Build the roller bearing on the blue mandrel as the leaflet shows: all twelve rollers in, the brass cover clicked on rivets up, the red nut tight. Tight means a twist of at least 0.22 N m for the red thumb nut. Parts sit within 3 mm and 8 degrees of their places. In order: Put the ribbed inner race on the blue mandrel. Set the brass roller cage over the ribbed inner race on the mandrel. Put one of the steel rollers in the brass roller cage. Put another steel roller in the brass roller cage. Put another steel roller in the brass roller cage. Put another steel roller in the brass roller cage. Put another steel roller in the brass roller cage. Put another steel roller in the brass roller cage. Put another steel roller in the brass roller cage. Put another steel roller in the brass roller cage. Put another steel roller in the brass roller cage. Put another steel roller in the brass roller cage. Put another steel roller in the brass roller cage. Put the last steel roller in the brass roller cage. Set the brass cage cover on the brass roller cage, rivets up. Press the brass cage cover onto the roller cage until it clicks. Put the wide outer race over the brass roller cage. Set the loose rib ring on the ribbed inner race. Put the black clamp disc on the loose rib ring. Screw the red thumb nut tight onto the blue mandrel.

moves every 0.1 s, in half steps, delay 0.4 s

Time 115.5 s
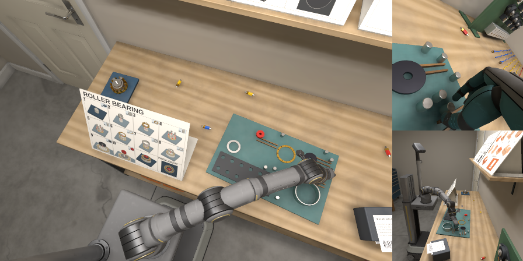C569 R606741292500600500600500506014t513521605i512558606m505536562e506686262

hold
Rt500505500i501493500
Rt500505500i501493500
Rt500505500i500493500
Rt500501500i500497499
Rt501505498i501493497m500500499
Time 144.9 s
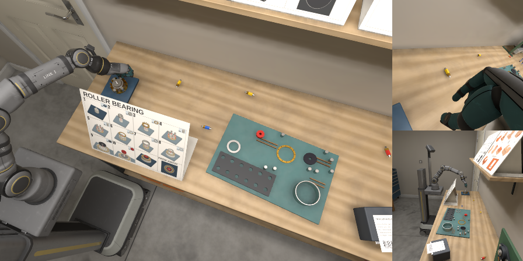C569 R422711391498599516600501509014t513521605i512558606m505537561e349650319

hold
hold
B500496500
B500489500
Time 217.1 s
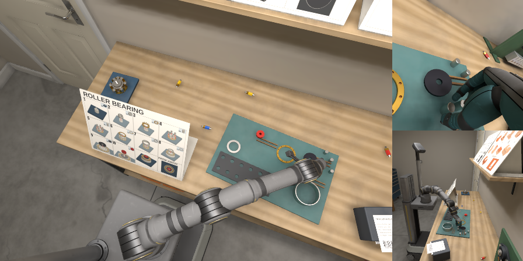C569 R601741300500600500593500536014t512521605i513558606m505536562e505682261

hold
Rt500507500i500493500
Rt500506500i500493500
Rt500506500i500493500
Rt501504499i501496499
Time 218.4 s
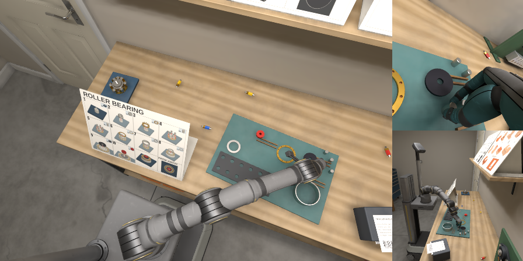C569 R601741300500600500593500536002t513528605i514550606m505536559e505682261

hold
R498478501m500501498
R498452501
R498412501
R493384504
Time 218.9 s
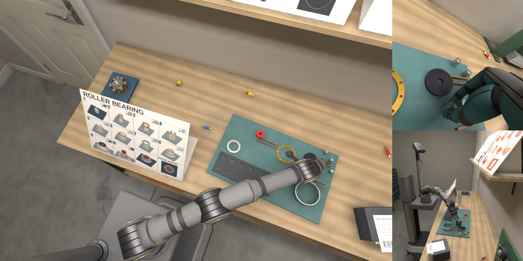C569 R601741300500600500593500536002t512529605i514550606m505537556e505682261

R471366515500498500500
R441368533
R401394554500496500500
R373428571501494502500
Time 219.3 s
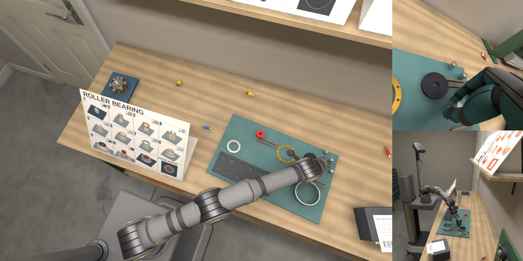C569 R601734300500600500593500536003t512529605i514550606m505538554e504680260

R353456580501494502500
R344472583501492502500
R341478585
R341480585498492501500
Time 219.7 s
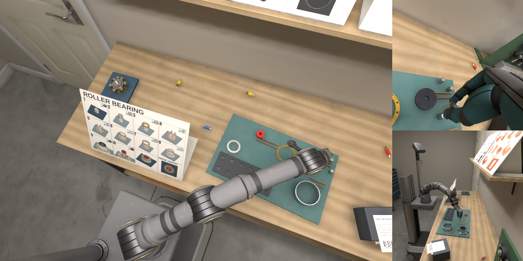C569 R592716305501600500593500538003t512529605i514550606m505538554e495665262

R342480587498494501500
R344480585498492501500
R344480585t503510497i501489497
R344480585500494503500
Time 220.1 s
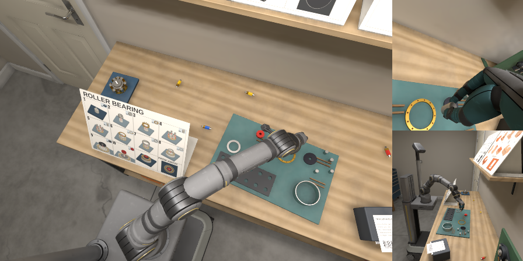C569 R570711318501600501591499541003t512529605i514550606m505538554e479652264

R342480587500494503500
R345480584
R353480580500496500500
R367482573
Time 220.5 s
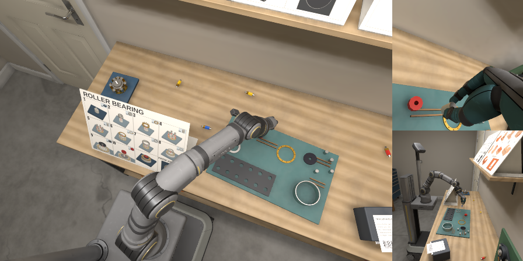C569 R546708331501600500590499544003t513529605i514550606m505538554e466646264

R392486559500498500500
R417488545
R448494529
hold
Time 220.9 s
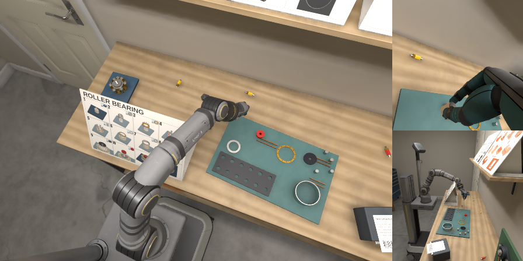C569 R524705344500600500589500546003t514529605i514550607m505538554e458644265

hold
hold
hold
hold
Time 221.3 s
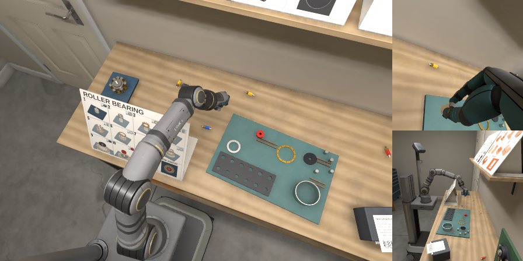C569 R511704351500600500589500547003t514529605i514550607m505538554e455644266

hold
Rt500510497
R504498499
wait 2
R502500499
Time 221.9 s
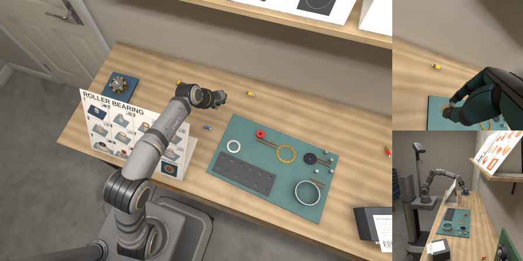C569 R510704351500600500588500547003t514529605i514550607m505538554e455644266

hold
hold
hold
B500502500
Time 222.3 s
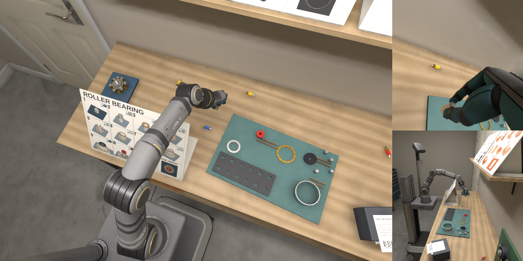C569 R511704351500600500588500547003t513529605i514550607m505538554e455644266

B500507500
B501516500
B501525500
B501534500
B501542500
B502550500
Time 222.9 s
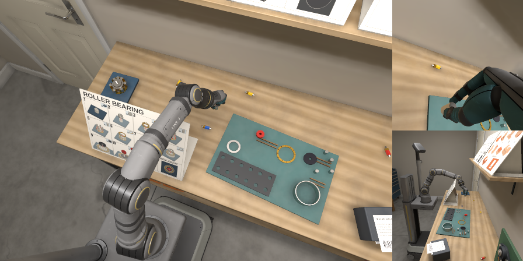C569 R509704352500600500588500547003t513529605i514550607m505538554e453644267

B503557500
B503563500
B503568500
B503571500
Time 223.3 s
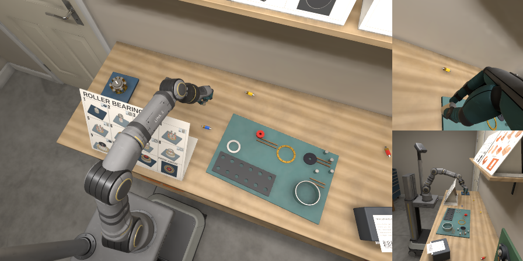C569 R494704358500600500588500547003t513529605i514550607m505538554e438644274

B503574500
B503576500
Rt502509497i501489496 B503578500
B503577500
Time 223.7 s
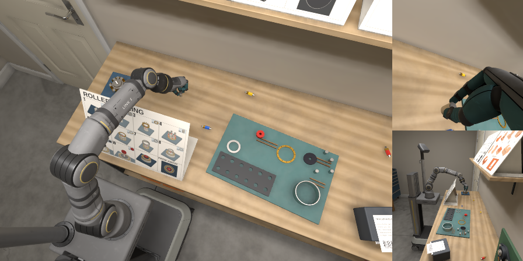C569 R470704369500600500588500547003t513529605i514550607m505538554e414644285

B503576500
B502573500
B502569500
B502564500
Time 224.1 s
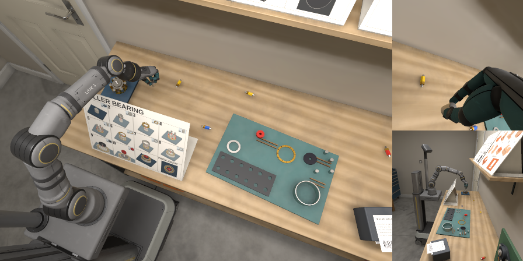C569 R441704382500600500588500547003t513528605i513549606m505538554e386644297

B503559500
B502553500
B502546500
B502538500
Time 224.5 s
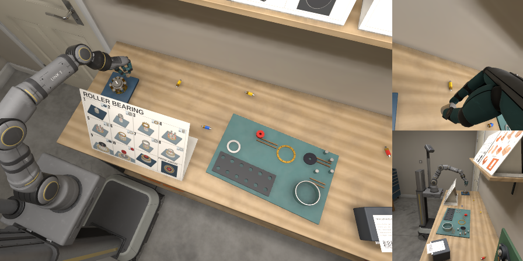C569 R416703393500600500588500547003t513528605i513549606m505538554e361644308

B502529500
B501520500
B500511500
hold
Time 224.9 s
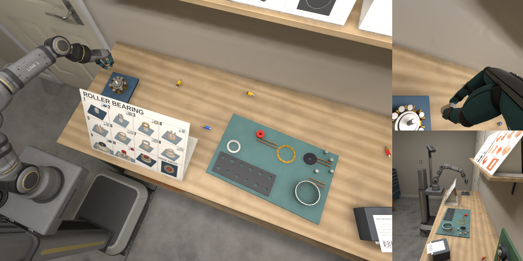C569 R398703401500600500588500547003t513528605i513549606m505538554e343644316

hold
hold
hold
R498518501
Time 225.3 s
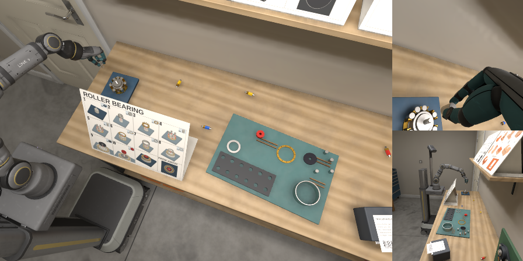C569 R393704403500600500588500547003t513528605i513549606m505538554e338644318

R498538501
R496558501
R496568501
R493572501
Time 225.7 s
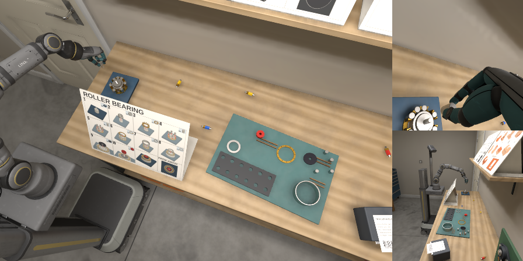C569 R393704403500600500588500547003t513528605i513549606m505538554e338644318

R493574501
R493574501
R494574502t500510498
R494570502
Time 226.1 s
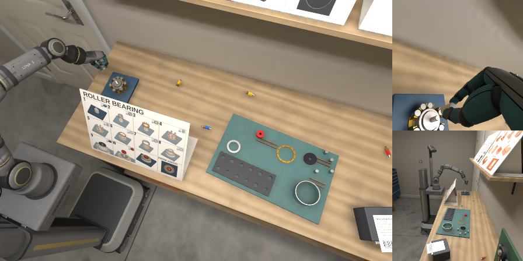C569 R393713403500600500589500547003t513528605i513549606m505538554e338645320

R494564502
R496544501
hold
hold
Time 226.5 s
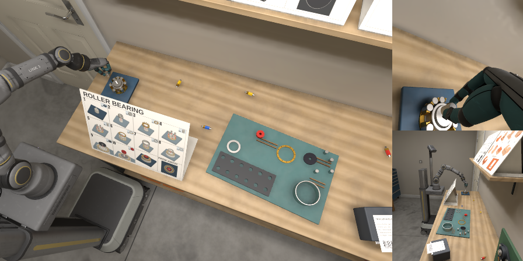C569 R392724403500600500588500547003t513527605i513549606m505538554e338647324

hold
hold
R500508500
R500516500
